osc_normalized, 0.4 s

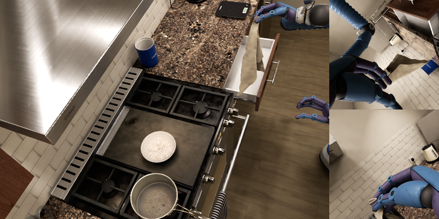R 806 -326 1461, 98 -14 -15, -14 -99 -1, 0, tips 14 38 144, 23 52 142, 6 54 143, -11 46 138. L 783 -7 1186, 78 -63 0, 63 78 0, 43, tips 14 -12 144, 23 -70 142, 6 -71 142, -11 -72 137. Camera 1418 565 2310, -9 -61 -79, -92 36 -17

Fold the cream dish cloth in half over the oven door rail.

[0.052, 0.448, 0.003, -0.017, -0.063, 0.079, 1.00, 0.000, 0.000, 0.000, 0.000, 0.000, 0.000, 0.000, 0.000, 0.000, 0.000, 0.000, 0.000, 0.001, 0.005, 0.002, 0.000, 0.000, 0.000, 0.25, 0.000, 0.000, 0.000, 0.000, 0.000, 0.000, 0.000, 0.000, 0.000, 0.000, 0.000, 0.000]
